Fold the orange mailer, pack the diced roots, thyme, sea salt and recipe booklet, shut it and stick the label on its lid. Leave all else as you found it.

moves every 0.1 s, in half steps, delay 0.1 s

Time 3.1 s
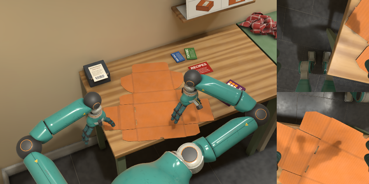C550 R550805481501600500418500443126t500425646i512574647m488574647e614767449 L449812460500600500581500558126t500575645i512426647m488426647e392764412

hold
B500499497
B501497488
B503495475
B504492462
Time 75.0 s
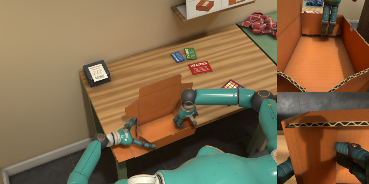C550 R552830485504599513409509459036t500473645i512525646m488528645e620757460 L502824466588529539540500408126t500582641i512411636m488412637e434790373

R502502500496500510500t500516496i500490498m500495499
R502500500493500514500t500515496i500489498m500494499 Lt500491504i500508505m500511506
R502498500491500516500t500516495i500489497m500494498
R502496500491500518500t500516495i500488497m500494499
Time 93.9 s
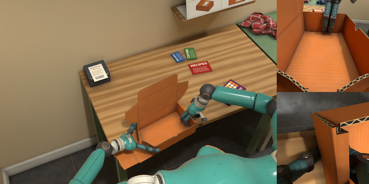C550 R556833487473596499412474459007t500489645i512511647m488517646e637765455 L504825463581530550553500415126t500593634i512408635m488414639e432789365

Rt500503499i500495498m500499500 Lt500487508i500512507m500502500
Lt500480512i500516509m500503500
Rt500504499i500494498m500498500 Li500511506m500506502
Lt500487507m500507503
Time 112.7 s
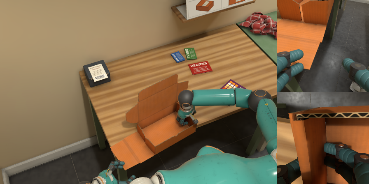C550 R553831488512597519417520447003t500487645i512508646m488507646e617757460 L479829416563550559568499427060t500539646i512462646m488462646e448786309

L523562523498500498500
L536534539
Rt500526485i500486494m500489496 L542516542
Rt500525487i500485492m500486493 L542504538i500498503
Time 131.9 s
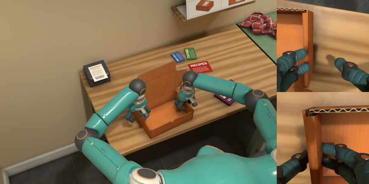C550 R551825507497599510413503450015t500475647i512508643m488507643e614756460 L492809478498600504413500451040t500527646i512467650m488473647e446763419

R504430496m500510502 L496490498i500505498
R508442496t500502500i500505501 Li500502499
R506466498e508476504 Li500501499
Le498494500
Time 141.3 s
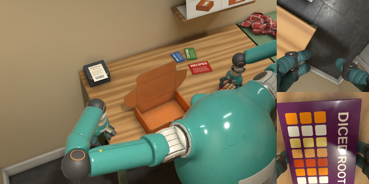C550 R616833535500600500571500429094t500443646i512554647m488554647e678734526 L455803443500600500439500421036t500527646i512474647m488473647e449722372

R500472500
R500446500
R500424500
R500412500
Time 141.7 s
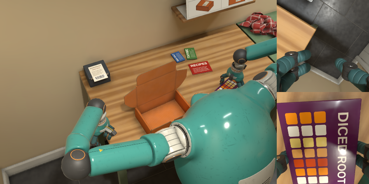C550 R616825536500600500571500429094t500443646i512554647m488554647e679731524 L454803443500600500439500421036t500527646i512474647m488473647e449722372

R500420500
R500440500
R500464500500500500500
R500484500
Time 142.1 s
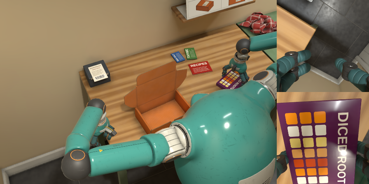C550 R616810536500600500571500429094t500443646i512554647m488554647e681722518 L454803443500600500439500421036t500527646i512474647m488473647e449722372

hold
hold
R475498487500502500500
R445498474500504500500
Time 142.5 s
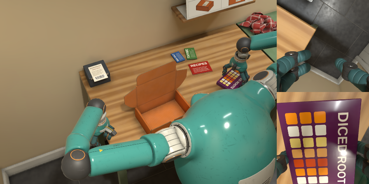C550 R615809535500600500570500429094t500443646i512554647m488554647e682721517 L455803443500600500439500421036t500527646i512474647m488473647e449722372

R414500460500508500500
R394500448500510500500e417566586
R382498443500510500500e390570591
R382498443500510500500e369568582
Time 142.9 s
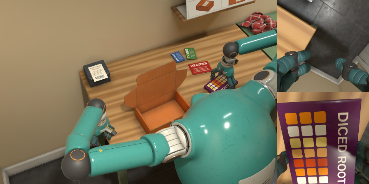C550 R596809527500600500566500425094t500443646i512554647m488554647e671732531 L455803443500600500439500421036t500527646i512474647m488473647e449722372

R381500441498510500500e355564568
R383500441498510500500e350552550
R381498441500510502500
R384498443500510502500
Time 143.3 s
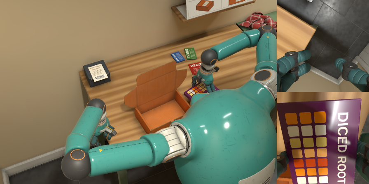C550 R570809515500600500561500420094t500443646i512554647m488554647e641745547 L455803443500600499439500421036t500527646i512474647m488473647e449722372

R381498441500510500500
R381498441500510500500
R381498441500510502500
R388502443498510502500
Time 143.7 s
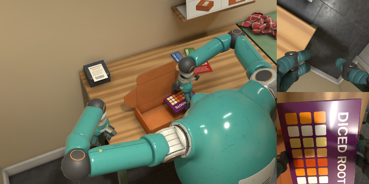C550 R544809503500600500554500416094t500442646i512554647m488554647e608751548 L454803443500600499439500421036t500527646i512474647m488473647e449722372

R410518458498508500500
R433538475500506500500
R464560492
R488576501
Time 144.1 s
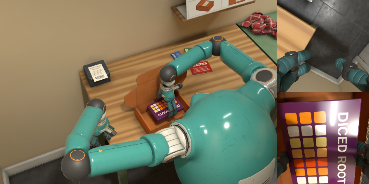C550 R526815496501600500549500413094t500442646i512554647m488553647e586755540 L454803443500600500439500421036t500527646i512474647m488473647e449722372

R500576504
R500564502
R500544500
R502524500500500502500
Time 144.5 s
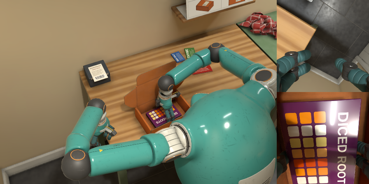C550 R526830496501600500549500413094t500442646i512554647m488553647e586764538 L455803443500600500439500421036t500527646i512474647m488473647e449722372

R500508500
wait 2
R500500500t500519501i500483500m500483500
Rt500507500i500494500m500494500
Rt500499500i500501500m500501500
Rt500498500i500502500m500502500
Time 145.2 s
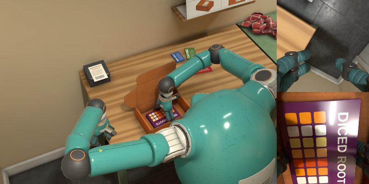C550 R526832496500600500549500413095t500441646i512554647m488554647e587766538 L454803443500600500439500421036t500527646i512474647m488473647e449722372

Rt500497500i500503500m500503500
Rt500497500i500504500m500504500
Ri500505500m500505500
Rt500499500
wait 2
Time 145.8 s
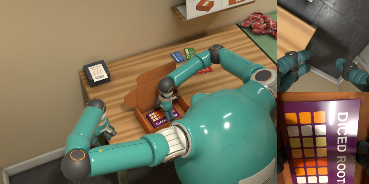C550 R526832496500600500549500413106t500437646i512560647m488560647e587766538 L454803443500600500439500421036t500527646i512474647m488473647e449722372

Rt500501500
hold
R500498500
R500488500
R500474500
R500448500
R500424500
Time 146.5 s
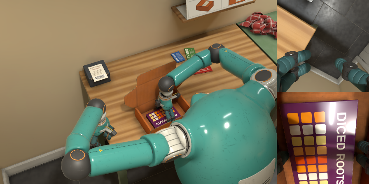C550 R526830496500600500549500413105t500438646i512560647m488560647e587764538 L454803443500600500439500421036t500527646i512474647m488473647e449722372

R502408500
R502410498
R500442498
R500480500500500498500
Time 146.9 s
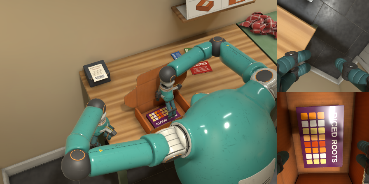C550 R526812496499600500549500413105t500438646i512560647m488560647e586755540 L454803443500600500439500421036t500527646i512474647m488473647e449722372

hold
hold
R522500509500512500500t500504500i500496500m500496500
R549498522500528500500t500512500i500489500m500489500
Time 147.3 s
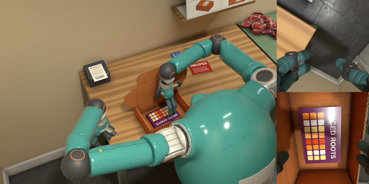C550 R526809496500600500549500413105t500438646i512560647m488560647e585753540 L454803443500600500439500421036t500527646i512474647m488473647e449722372

R586496538500546500500i500489500m500489500
R614494551500562500500t500509500i500489500m500489500
R628494557500570500500t500505500i500496500m500496500
R631496559500572500500t500504500i500495500m500495500e655480522
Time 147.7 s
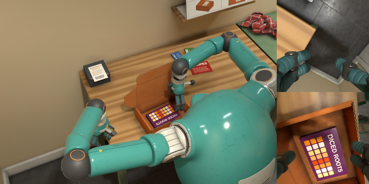C550 R543808503500600500519500402083t500449646i512550647m488550647e603753546 L454803443501600500439500421036t500527646i512474647m488473647e449722372

R621496567498572498500t500505500i500495500m500495500
R611496581498572498500t500500499
R590500598500570500500t500501500
R565504613504570502500t500502500
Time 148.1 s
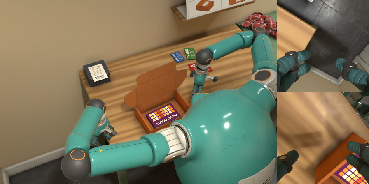C550 R569807517499600500466500406073t500453646i512544647m488544647e638748547 L454803443501600500439500421036t500527646i512474647m488473647e449722372

R529506627506566504500t500499500
R502510638508566506500t500503500i500496500m500496500
R486512641510564508500i500499500m500499500
R480512641512562509500t500504500i500497500m500497500
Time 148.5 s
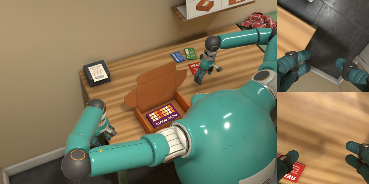C550 R578809544498600504425501434072t500453646i512543647m488543647e654744542 L455803443500600500439500421036t500527646i512474647m488473647e449722372

R480512639510560512500t500501500i500502500m500502500
R478516637510558512500e466514511
R479524625510544510500i500502500m500502500
R481532615512530509500
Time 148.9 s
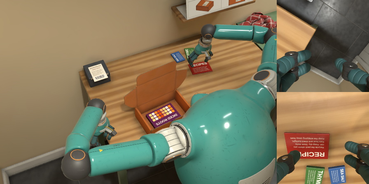C550 R575812574494599513403498474069t500456646i512542647m488542647e649747544 L455803443500600500439500421036t500527646i512474647m488473647e449722372

R484540599512514507500
R486542585512504503500
R487536565510500502500
R490524542
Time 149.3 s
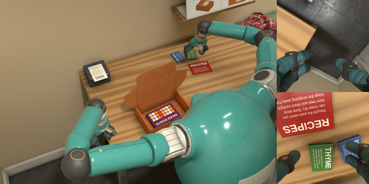C550 R573819596492597521401495488069t500456646i512543647m488543647e641753546 L455803443500600500439500421036t500527646i512474647m488473647e449722372

R493512520
R496504506
R498502500502498500500
hold
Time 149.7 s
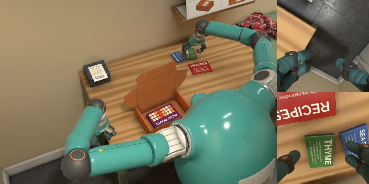C550 R572822602492597524401495488069t500456646i512543647m488543647e637755547 L454803443500600500439500421036t500527646i512474647m488473647e449722372

R500502500
R501510514
R501520528
R500532538500502500500
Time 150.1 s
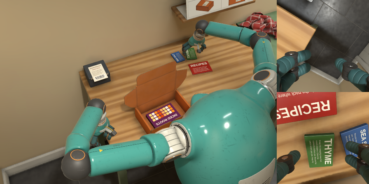C550 R572823603492597524401495487069t500456646i512543647m488543647e636756547 L454803443500600500439500421036t500527646i512474647m488473647e449722372

R500536542
R499536534
R499532520
R500526508
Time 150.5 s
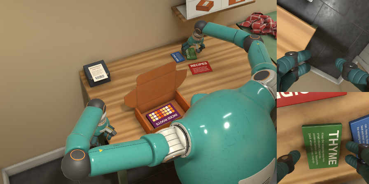C550 R572831611492597524401495488069t500456646i512543647m488543647e629760547 L454803443500600500439500421036t500527646i512474647m488473647e449722372

R502518502
R500516500
R500516500
hold
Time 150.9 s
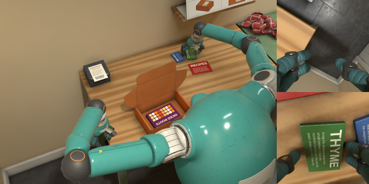C550 R572833612493597525401496488069t500456645i512543647m488543647e627761547 L454803443500600500439500421036t500527646i512474647m488473647e449722372

hold
R502510500t500505501i500496500m500496500
R502506500500500500500t500512500i500488500m500488500
R502504500t500512500
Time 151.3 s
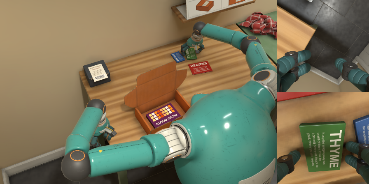C550 R572833612494597525401497488067t500457645i512542647m488541647e627761547 L454803443501600500439500421036t500527646i512474647m488473647e449722372

Rt500512500i500488500m500488500
Rt500505500i500497500m500492500
R502504498t500503499m500499499
Rt500507498i500495499m500497499
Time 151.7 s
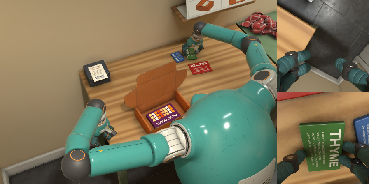C550 R572833612493597525401496488053t500465646i512538647m488532647e627761547 L454803443500600500439500421036t500527646i512474647m488473647e449722372

Rt500509498i500493499m500497499
R500500500i500492499
R500496500t500509499i500491499m500494500
R500490498m500494499
R500482496i500490498
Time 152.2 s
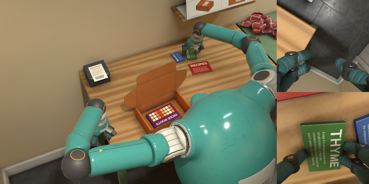C550 R572833612493597525401496488052t500466645i512538647m488532646e628761547 L454803443500600500439500421036t500527646i512474647m488473647e449722372

R502472490
R503464478
R506454458e542468500
R508454442498500500500e550464498
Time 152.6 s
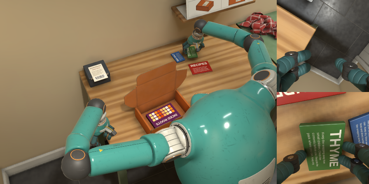C550 R572827610493597525401496488051t500466646i512537646m488531646e631758547 L454803443500600500439500421036t500527646i512474647m488473647e449722372

R506468458
hold
hold
hold
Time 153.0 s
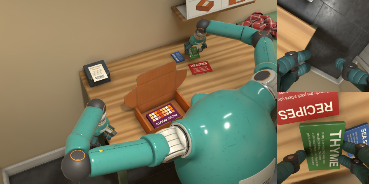C550 R573820602493597525401496488051t500466646i512537646m488531646e638753546 L455803443500600500439500421036t500527646i512474647m488473647e449722372

R503486474
R508472444
R514460409500494500500
R515458385498484498500
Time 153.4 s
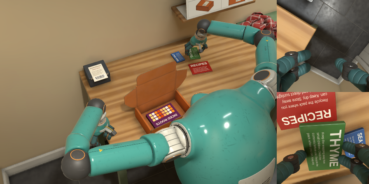C550 R574817596493597525401496488051t500466646i512537646m488531646e642751546 L454803443500600500439500421036t500527646i512474647m488473647e449722372

R519466371496464498500
R518480367496444498500
R518490363496432496500
R516490363496428498500
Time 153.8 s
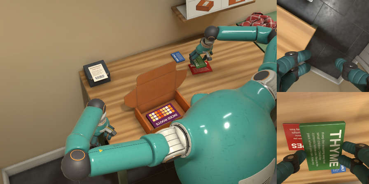C550 R576810570488597521407497464051t500466646i512537646m488531646e656745541 L454803443500600500439500421036t500527646i512474647m488473647e449722372

R518492361498424500500e545468476
R517492369500428502500
R508496410498450502500
R500498456498474500500
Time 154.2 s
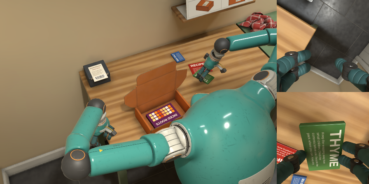C550 R579808540479597512438497422051t500466646i512537646m488531646e665739536 L454803443500600500439500421036t500527646i512474647m488473647e449722372

R495500478498486500500
R495500482498488500500
R495500480498488500500
R497500480500488500500
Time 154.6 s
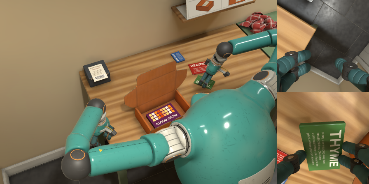C550 R579808533478597508450496413051t500466646i512537646m488531646e665739536 L454803443500600500439500421036t500527646i512474647m488473647e449722372

R497500480500490502500
R495500480500490502500
R495500482500488500500
R495500482500488500500t500510497i500492499
